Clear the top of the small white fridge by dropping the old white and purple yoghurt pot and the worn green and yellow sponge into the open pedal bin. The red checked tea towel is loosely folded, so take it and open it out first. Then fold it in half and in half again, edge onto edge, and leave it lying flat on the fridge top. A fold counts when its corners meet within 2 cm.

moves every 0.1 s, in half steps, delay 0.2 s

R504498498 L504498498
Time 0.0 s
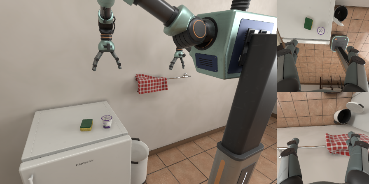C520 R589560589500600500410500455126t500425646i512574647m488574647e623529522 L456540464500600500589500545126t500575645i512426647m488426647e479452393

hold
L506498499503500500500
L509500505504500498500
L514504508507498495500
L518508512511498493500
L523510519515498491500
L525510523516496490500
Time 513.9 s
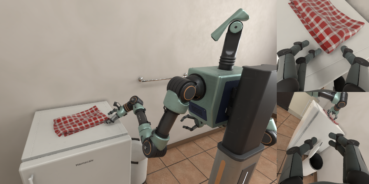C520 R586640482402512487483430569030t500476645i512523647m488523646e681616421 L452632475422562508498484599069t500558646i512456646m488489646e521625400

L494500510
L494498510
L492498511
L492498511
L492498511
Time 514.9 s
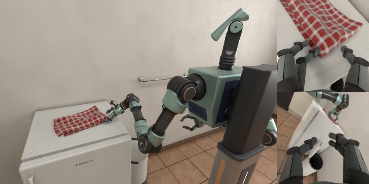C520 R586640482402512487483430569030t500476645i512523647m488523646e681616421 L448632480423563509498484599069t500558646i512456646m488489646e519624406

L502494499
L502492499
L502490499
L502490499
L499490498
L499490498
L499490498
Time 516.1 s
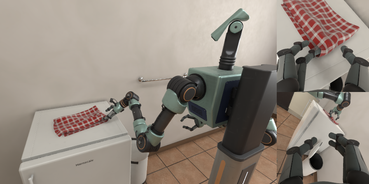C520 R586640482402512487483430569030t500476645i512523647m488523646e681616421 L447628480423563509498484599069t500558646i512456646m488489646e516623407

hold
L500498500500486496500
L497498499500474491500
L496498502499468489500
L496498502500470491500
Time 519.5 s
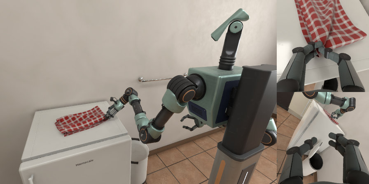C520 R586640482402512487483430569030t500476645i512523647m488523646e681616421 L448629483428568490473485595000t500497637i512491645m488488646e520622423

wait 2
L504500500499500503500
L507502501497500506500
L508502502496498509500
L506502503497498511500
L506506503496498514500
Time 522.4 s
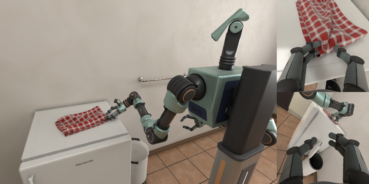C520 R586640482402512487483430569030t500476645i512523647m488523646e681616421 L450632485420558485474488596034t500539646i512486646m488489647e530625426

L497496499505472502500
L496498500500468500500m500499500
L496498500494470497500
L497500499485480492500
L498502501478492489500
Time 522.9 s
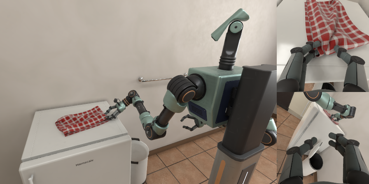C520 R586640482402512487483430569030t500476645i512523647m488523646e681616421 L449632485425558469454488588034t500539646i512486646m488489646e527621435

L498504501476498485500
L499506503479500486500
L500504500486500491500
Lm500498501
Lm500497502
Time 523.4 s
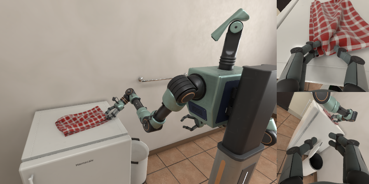C520 R586640482402512487483430569030t500476645i512523647m488523646e681616421 L449633485432558455451509586034t500539646i512486646m488490646e524616442

Lm500496502
Li500490500m500488501
Li500485501m500489499
Li500485500m500490498
Li500487500m500490497
Lm500489498
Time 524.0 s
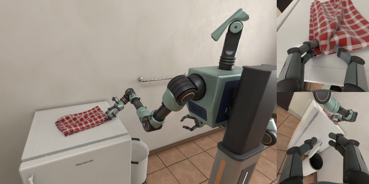C520 R586640482402512487483430569030t500476645i512523647m488523646e681616421 L449633485433559455451509586044t500539646i512474647m488482645e524616442

Lm500487500
Lm500493503
Lm500498503
hold
hold
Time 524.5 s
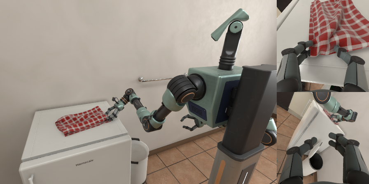C520 R586640482402512487483430569030t500476645i512523647m488523646e681616421 L449634485432559455451509587054t500539646i512466647m488470646e524616442

hold
L500500500
hold
L499496498
L499494498m500502501
L499494498m500502500
Lm500501500
L501496497
Lm500499500
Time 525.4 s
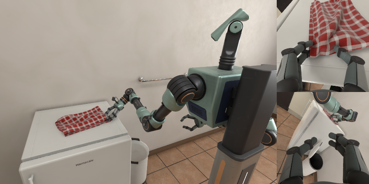C520 R586640482402512487482430569030t500476645i512523647m488523646e681616421 L449633485433559455451509587053t500539646i512466647m488471647e524616442

hold
hold
Li500485500m500485500
Li500480500m500477501
Lm500477500
Lm500486499
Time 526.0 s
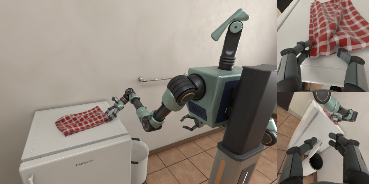C520 R586640482402512487483430569030t500476645i512523647m488523646e681616421 L449633485432559455451509587064t500539646i512455647m488460647e524616442

hold
hold
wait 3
L502486499
L504472500
L505458502
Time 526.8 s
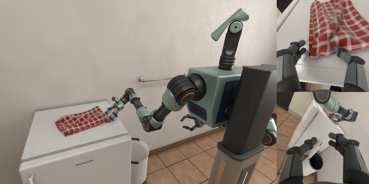C520 R586640482402512487483430569030t500476645i512523647m488523646e681616421 L449633485432559455451509587076t500539646i512446647m488446647e524616442

L503452501500502500500
L493456499501512497500
L480464497503524494500
L475472495502530492500
L473472496502532492500
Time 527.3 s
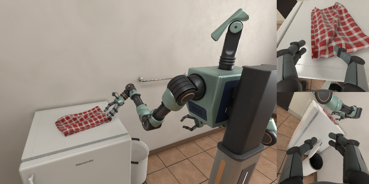C520 R586640482402512487483430569030t500476645i512523647m488523646e681616421 L448623485431560460456509589076t500539646i512446647m488446646e522616442

L474472498502530492500
L474472498502530492500
L476472497502530492500
L476472497505530493500
L473470496505532493500
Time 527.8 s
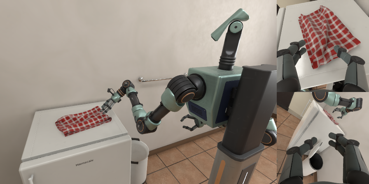C520 R586640482402512487483430569030t500476645i512523647m488523646e681616421 L441616486427566481483510598076t500539646i512446647m488446646e512616433

L476474497502530492500
L487482498502518495500
L497492499
hold
hold
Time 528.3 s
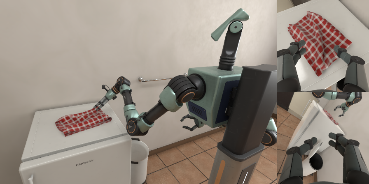C520 R586640482402512487482430569030t500476645i512523647m488523646e681616421 L435611486429571499506507600076t500539646i512446647m488446646e502612424

L494498494500498500500
L486500487500496500500
L473502480500494500500
L462504471502492499500
L448504462503488501500
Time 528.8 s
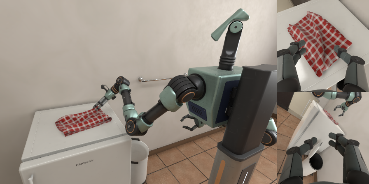C520 R586640482402512487482430569030t500476645i512523647m488523646e681616421 L433611484429571498504507600076t500539646i512446647m488446646e500611422

L438506456503484501500
L430508449502482499500
L427506448502484499500
L424506448502482499500
L423506446503482501500
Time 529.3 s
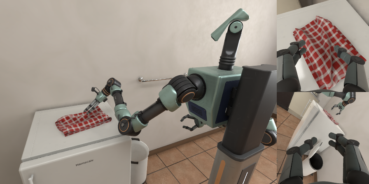C520 R586640482402512487483430569030t500476645i512523647m488523646e681616421 L417613473431571490492506599076t500539646i512446647m488446646e490603413

L430508449503484501500
L433506452501484502500
L444504460500486500500
L456502469500490500500
L470500478503494501500
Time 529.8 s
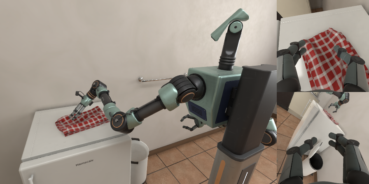C520 R586640482402512487482430569030t500476645i512523647m488523646e681616421 L398616460433572480476504597076t500539646i512446647m488446646e483596411

L483500484501496502500
L494498492500498500500
hold
hold
hold
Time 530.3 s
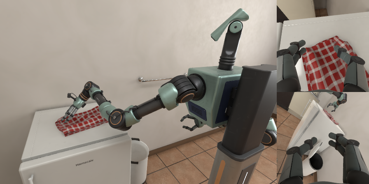C520 R586640482402512487482430569030t500476645i512523647m488523646e681616421 L392617455434572478472504596076t500539646i512446647m488446646e482594411

hold
hold
hold
L504496500
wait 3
Lt500516500i500495502m500496502
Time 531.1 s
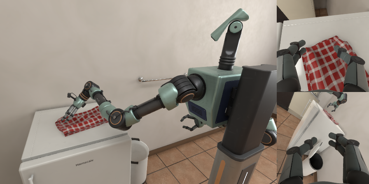C520 R586640482402512487482430569030t500476645i512523647m488523646e681616421 L392617456434572478472504596076t500539646i512446647m488446646e482594411

Li500487499m500489500
Li500481495m500489499
Li500480494m500488498
Li500485495m500490498
Li500490498m500491499
Lt500501500i500492498m500492499
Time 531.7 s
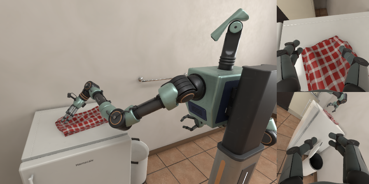C520 R586640482402512487482430569030t500476645i512523647m488523646e681616421 L392617456434572478472504596108t500554646i512426643m488433646e482594411

Li500493498m500493499
Li500492497m500492498
Li500492496m500493497
Lt500499500i500492496
Lm500498499
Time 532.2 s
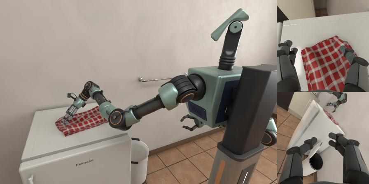C520 R586640482402512487482430569030t500476645i512523647m488523646e681616421 L392617456434572478472504596122t500555646i512412639m488419644e482594411

Lt500498500
R502498499 L502496499i500499499
Re502510499 Le498508501
R502496499e504518500 Lt500498499e496514502
Re508524498 L504494498t500497499e495518503
Re509528500 Lt500498499e493520504
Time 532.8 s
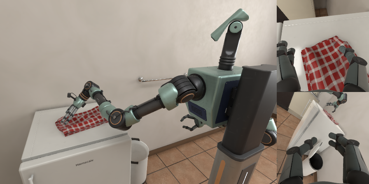C520 R586640482402512487482430569030t500476645i512523647m488523646e681618421 L392617456434572478472504596125t500553646i512406636m488416642e481595411

Re509534500 Lt500497499e494524506
Re510536502 L502496499t500497499e492526506
Re510538502 Lt500498499e493528508
Re511540503 Le493528508
Re509536504 Lt500501500e493526508
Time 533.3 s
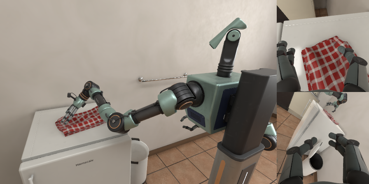C520 R586640482402512487482430569030t500476645i512523647m488523646e683624421 L392616456434572478472504596121t500549644i512406635m488416642e480600412

Re509534504 Le494524510
R502500499e507530505 Lt500502501e496522509
Re507528505 L504498498t500502501e497518506
L502498499e498514505
Lt500499499e498508505
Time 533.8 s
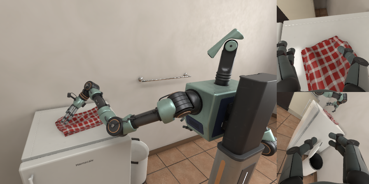C520 R586640482402512487482430569030t500476645i512523647m488523646e686635422 L392616456434572478472504596122t500550644i512406635m488416642e478608414

Lt500498499
L504498498
hold
Lt500501500
hold
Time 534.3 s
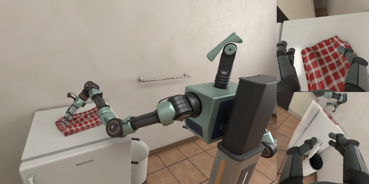C520 R586640482402512487482430569030t500476645i512523647m488523646e686636422 L392617456434572478472504596121t500549644i512406635m488416642e478609414

Lt500515502
Lt500517502
Lt500512501
Lt500506500
hold
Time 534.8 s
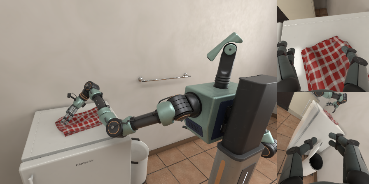C520 R586640482402512487482430569030t500476645i512523647m488523646e686636422 L392617456434572478472504596126t500564646i512406635m488416642e478609414

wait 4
Lt500499500
hold
hold
L499500498501494502500
L495502498502490504500
L489508497502482504500
L484512495503476505500
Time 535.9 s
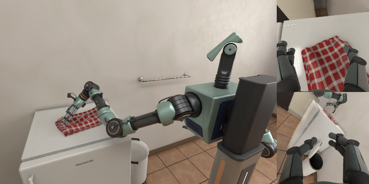C520 R586640482402512487483430569030t500476645i512523647m488523646e686636422 L391617455434572476469503595126t500566646i512406635m488416642e478609416

L478514493504470507500
L476516493504466507500
L477514494504468507500
L481512494502472508500
L488508495501480506500
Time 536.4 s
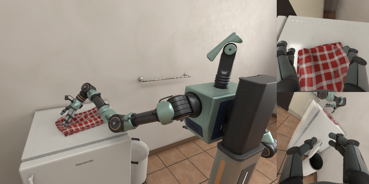C520 R586640482402512487482430569030t500476645i512523647m488523646e686636422 L385621454439570463447498585126t500566646i512406635m488416642e479605428

L494504497502486504500
L496500497
hold
hold
hold
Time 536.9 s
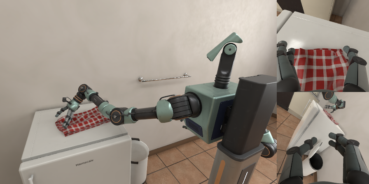C520 R586640482402512487483430569030t500476645i512523647m488523646e686636422 L382623453442568455436495576126t500566646i512406635m488416642e479601433

L505506497501502502500
L507514496502504504500
L507518496505502504500
L505516497
L504516498504500503500
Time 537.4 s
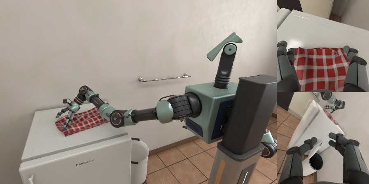C520 R586640482402512487482430569030t500476645i512523647m488523646e686636422 L383626453440568457437493577126t500566646i512406635m488416642e480605430

R503500501 L502514499
L502512499499500498500
L502512499495500496500
L501512502493500495500
L501510502493500495500
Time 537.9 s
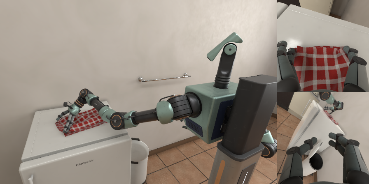C520 R586640482402512487482430569030t500476645i512523647m488523646e686636422 L383631452440568457437493577126t500566646i512406635m488416642e480606430

L501506502493500495500
L502506499492500493500
L502506499493500495500
L503504501495500496500
hold
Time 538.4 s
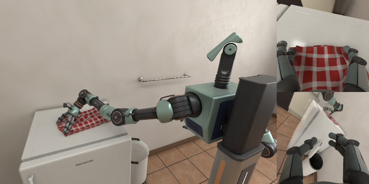C520 R586640482402512487483430569030t500476645i512523647m488523646e686636422 L383633453444568452437502577126t500566646i512406635m488416642e480602435

hold
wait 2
L502502499
L502502499501500502500
L502502499
hold
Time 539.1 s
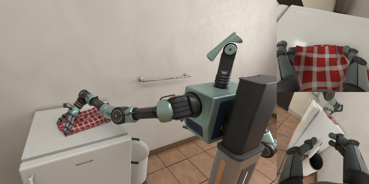C520 R586640482402512487483430569030t500476645i512523647m488523646e686636422 L383634453445568452437503577126t500566646i512406635m488416642e480602436

hold
Lt500519495
Lt500521494
Lt500520493
hold
hold
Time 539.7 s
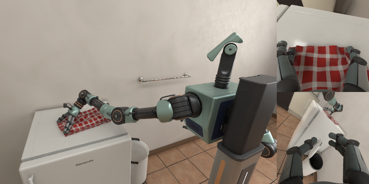C520 R586640482402512487483430569030t500476645i512523647m488523646e686636422 L383634453445568452437503577126t500583642i512406635m488416642e480602436

Lt500501499
hold
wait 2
L503490496512502509500
L506480494521504518500
L507476492527502522500
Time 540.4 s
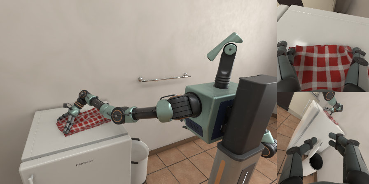C520 R586640482402512487483430569030t500476645i512523647m488523646e686636422 L383634453445568452437503577126t500588638i512406635m488416642e480603434

L508476494527502520500
L507484496517500514500
hold
hold
L502498499500500500500t500499500
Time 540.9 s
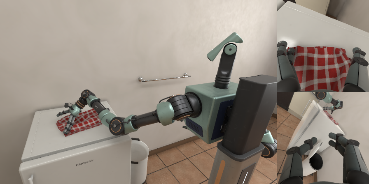C520 R586640481402512487482430569030t500476645i512523647m488523646e686636422 L384629452434567465439480577126t500588638i512406635m488416642e480611422

Lt500487507
Lt500495503
L502496499t500484508
hold
hold
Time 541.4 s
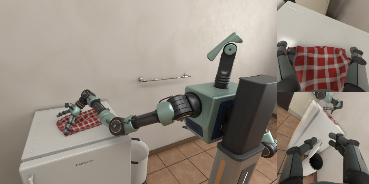C520 R586640482402512487482430569030t500476645i512523647m488523646e686636422 L384629452434567465439481577126t500581643i512406635m488416642e480611422

Lt500494502
Lt500496501
Lt500497501
Lt500497501
Lt500497501
hold
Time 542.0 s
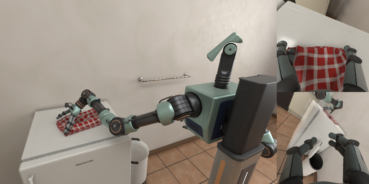C520 R586640482402512487483430569030t500476645i512523647m488523646e686636422 L384629452434567465439481577126t500566649i512406635m488416642e480611422

L502500499500500500500t500498500
L501508502493502495500t500498500
L498516505484502488500t500498500
L498518508483502484500t500497500
L498516505483502486500t500497500
L499514503487500489500t500497500
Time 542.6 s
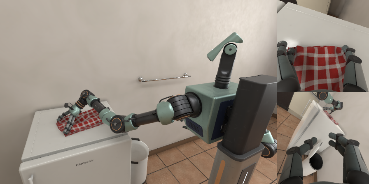C520 R586640482402512487483430569030t500476645i512523647m488523646e686636422 L384632453439568459439493579126t500562649i512406635m488416642e480608428

L501510502489500492500t500496500
Lt500496500
L502502499t500496500
Lt500495500
Lt500494500
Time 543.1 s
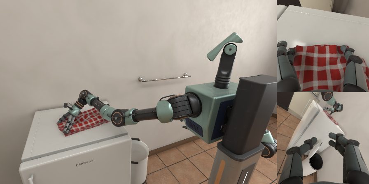C520 R586640482402512487483430569030t500476645i512523647m488523646e686636422 L383634453443568454439502579126t500558649i512406635m488415642e481604434

Lt500494500
Lt500493500
Lt500493500
Lt500493499
Lt500493499
Lt500493499
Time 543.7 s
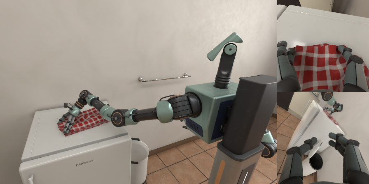C520 R586640482402512487483430569030t500476645i512523647m488523646e686636422 L383634453443568454439502579122t500550649i512406635m488415642e481604434

Lt500492498
Lt500492498
Lt500493498
Lt500493497
Lt500494497
